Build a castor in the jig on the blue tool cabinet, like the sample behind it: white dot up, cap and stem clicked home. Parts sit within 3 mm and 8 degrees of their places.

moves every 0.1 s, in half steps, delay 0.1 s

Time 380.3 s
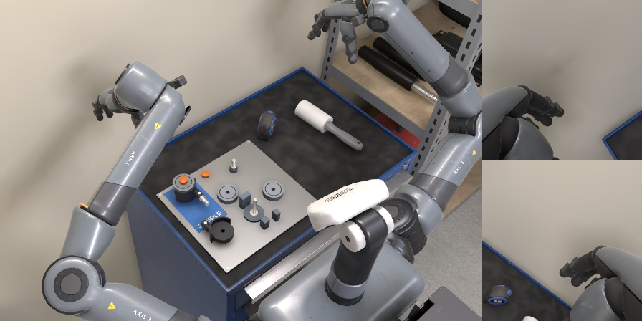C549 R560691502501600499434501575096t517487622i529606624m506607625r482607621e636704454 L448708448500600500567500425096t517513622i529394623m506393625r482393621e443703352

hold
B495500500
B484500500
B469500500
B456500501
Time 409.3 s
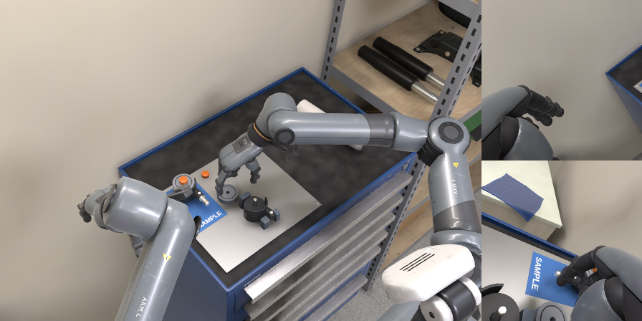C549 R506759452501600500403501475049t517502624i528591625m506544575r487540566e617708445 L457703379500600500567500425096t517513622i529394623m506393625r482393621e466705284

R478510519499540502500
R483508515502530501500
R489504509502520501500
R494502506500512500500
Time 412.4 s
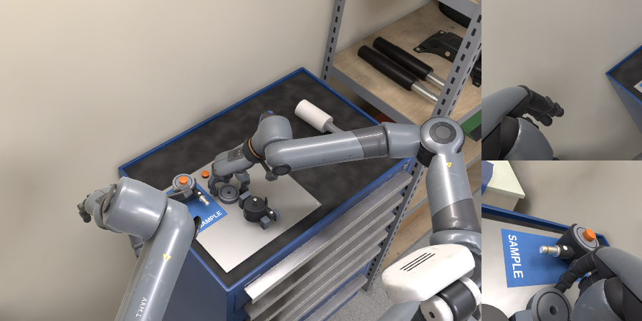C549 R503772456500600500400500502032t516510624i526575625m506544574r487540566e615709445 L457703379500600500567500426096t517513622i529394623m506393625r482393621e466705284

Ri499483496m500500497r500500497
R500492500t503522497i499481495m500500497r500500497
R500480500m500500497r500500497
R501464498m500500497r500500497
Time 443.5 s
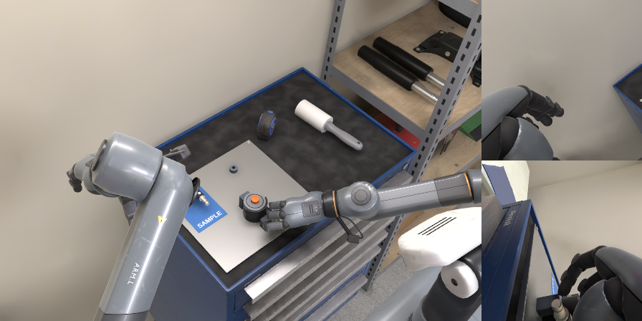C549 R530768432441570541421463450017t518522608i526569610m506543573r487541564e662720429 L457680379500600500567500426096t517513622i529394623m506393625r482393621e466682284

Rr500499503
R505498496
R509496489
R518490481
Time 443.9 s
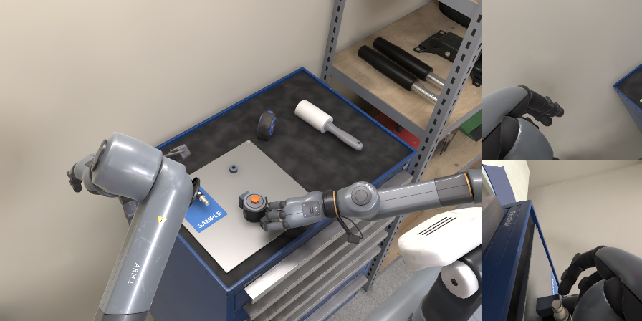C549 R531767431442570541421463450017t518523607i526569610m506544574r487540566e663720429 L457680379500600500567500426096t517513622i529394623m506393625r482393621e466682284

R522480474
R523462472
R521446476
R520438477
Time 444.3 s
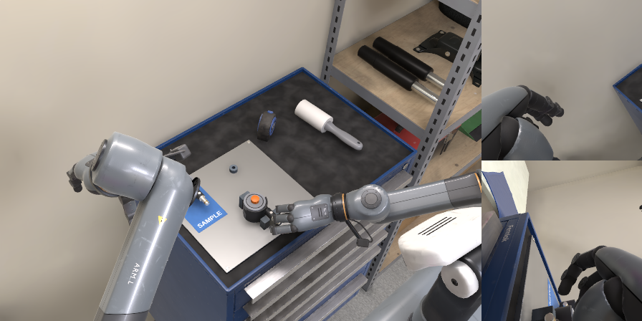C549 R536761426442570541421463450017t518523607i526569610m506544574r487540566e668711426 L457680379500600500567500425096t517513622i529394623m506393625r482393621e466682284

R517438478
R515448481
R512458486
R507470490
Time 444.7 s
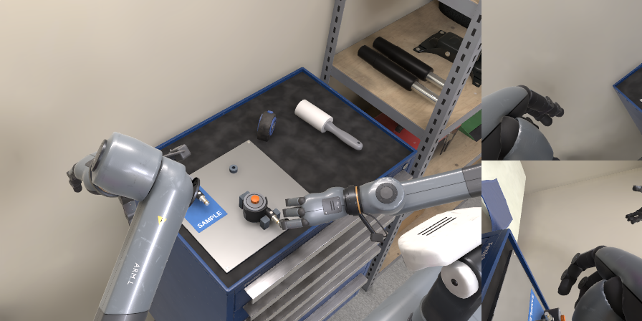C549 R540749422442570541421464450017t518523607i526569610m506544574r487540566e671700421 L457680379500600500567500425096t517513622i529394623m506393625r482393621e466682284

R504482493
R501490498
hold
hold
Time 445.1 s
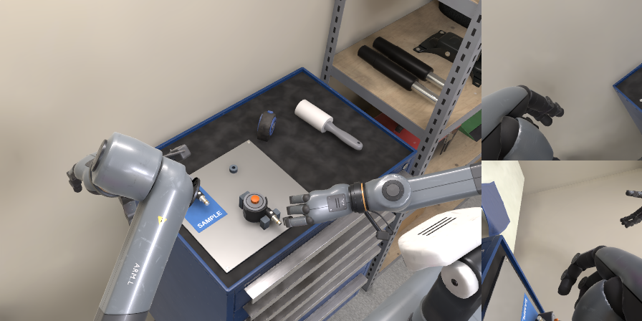C549 R540745421442570541421464450017t517523607i526569610m506544574r487540566e672697420 L457680379500600500567500426096t517513622i529394623m506393625r482393621e466682284

hold
hold
hold
hold
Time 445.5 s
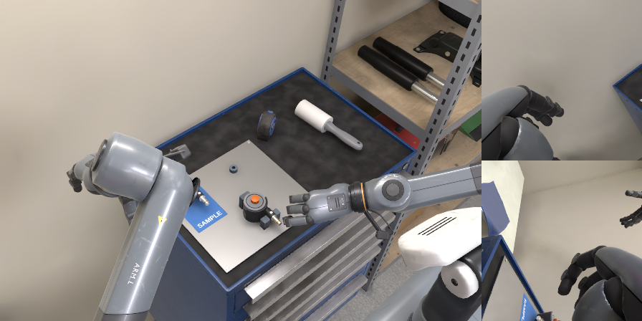C549 R540745421442570541421463450017t517523607i526569610m506544574r487540566e672698420 L457680379500600500567500426096t517513622i529394623m506393625r482393621e466682284

hold
hold
hold
hold
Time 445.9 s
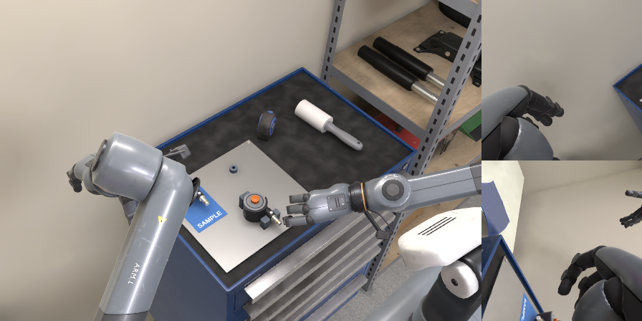C549 R540745421442570541421463450017t517523607i526569610m506544574r487540566e672698420 L457680379500600500567500426096t517513622i529394623m506393625r482393621e466682284

done
